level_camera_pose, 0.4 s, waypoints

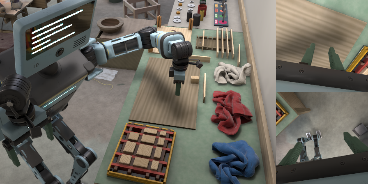R -308 657 566, 0 100 0, -60 0 -80, 110. L 178 825 1054, 0 100 -1, -14 -1 -99, 37. Base. Camera 930, 0 62 78, 100 1 0
R423664391500600500440500420110 L544706513500600499486499401037 B500500500

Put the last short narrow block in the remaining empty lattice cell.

L564707545500600499492499400037
